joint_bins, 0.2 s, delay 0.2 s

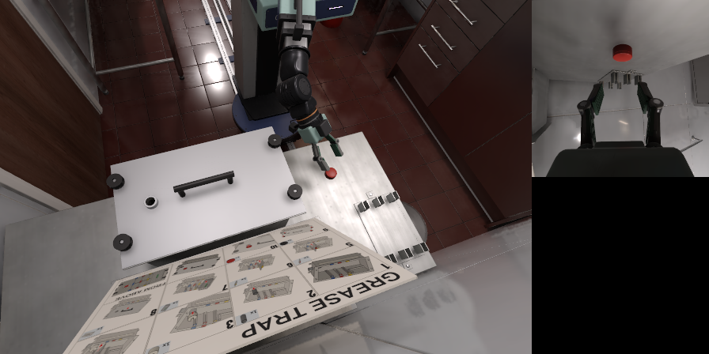R joints 20 74 15 15 50 -48 105, 648 -76 78, 67 37 -64, -49 87 -1, 56. Torso joints 589. Camera 931 -418 767, -38 19 -91, 32 95 6

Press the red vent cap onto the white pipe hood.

128 128 128 128 128 128 128 148 128
